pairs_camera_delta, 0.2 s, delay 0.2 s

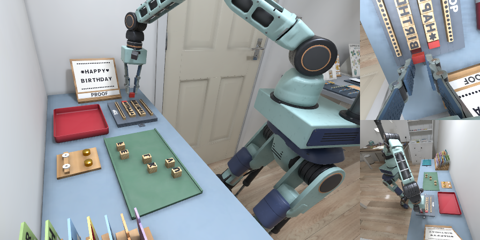R -221 -141 937, -17 89 43, -87 8 -49, 23. Base. Camera 427, 9 -87 -48

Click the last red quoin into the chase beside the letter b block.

position x=-1 y=+0 z=+5 rotation rx=+0.2 ry=+0.3 rz=+0.3 grip=-10 | base forward=+0 left=+0 turn_left=+0.0
